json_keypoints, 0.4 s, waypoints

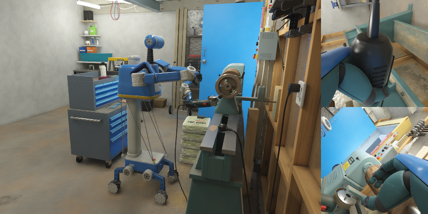R 534 -193 1136, 26 65 -72, 27 67 70, 30, tips 15 24 125, 21 69 125, 4 70 125. L 497 29 899, 81 1 -59, 2 100 5, 37, tips 23 -25 123, 20 -75 126, 8 -78 125. Base. Camera 837 -1998 1373, -31 92 -24, 95 32 1
{"right": {"points": [503.3, -270.4, 1222.0, 527.3, -209.5, 1118.3, 540.6, -176.0, 1153.3], "thumb": [15.3, 24.4, 124.5], "index": [20.7, 69.4, 125.5], "middle": [4.4, 69.8, 125.2]}, "left": {"points": [399.9, 27.4, 969.9, 497.7, 56.8, 900.8, 496.3, 0.3, 898.0], "thumb": [23.0, -25.1, 123.4], "index": [19.6, -75.4, 126.0], "middle": [8.4, -77.9, 125.2]}, "base": [0.0, 0.0, 0.000]}

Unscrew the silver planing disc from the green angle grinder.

{"right": {"points": [500.8, -270.6, 1223.1, 525.0, -209.8, 1119.4, 538.3, -176.2, 1154.4], "thumb": [15.4, 24.1, 124.6], "index": [20.7, 69.7, 125.5], "middle": [4.4, 69.7, 125.2]}, "left": {"points": [407.8, 26.8, 973.7, 508.5, 49.0, 908.8, 507.6, 7.9, 906.6], "thumb": [19.8, -63.7, 106.3], "index": [19.9, -63.7, 125.0], "middle": [4.3, -61.0, 120.0]}, "base": [0.0, 0.1, 0.000]}
